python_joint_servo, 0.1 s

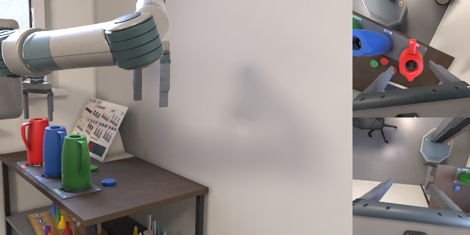R joints 107 76 -84 132 -71 104 -122, 397 -389 446, 0 0 -100, 0 100 0, 128. L joints 107 96 -118 117 83 -81 56, 380 578 233, 0 0 -100, -57 82 0, 124. Torso joints 816. Base. Camera -243 -1421 626, 57 80 -19, 82 -58 2
right.servo_j([1.867, 1.328, -1.461, 2.299, -1.248, 1.818, -2.128])
right.gripper.move(0.128)
left.servo_j([1.865, 1.681, -2.061, 2.039, 1.447, -1.407, 0.982])
left.gripper.move(0.124)
torso.move(0.816)
base.move(0.000, 0.000, 0.000)

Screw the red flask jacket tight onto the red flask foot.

left.servo_j([1.846, 1.676, -2.048, 2.037, 1.449, -1.403, 1.547])
